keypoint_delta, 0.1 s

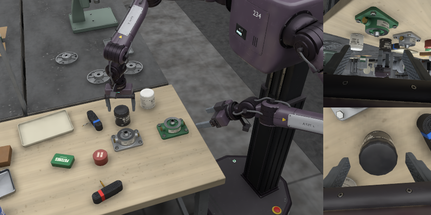R -202 978 1111, 0 100 0, -100 0 2, 95. L 143 927 984, -71 59 39, -48 0 -88, 88. Base. Camera 1859, -2 66 75, 100 3 0

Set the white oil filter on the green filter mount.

R514467514515499504484500495 L500500500 B500500500
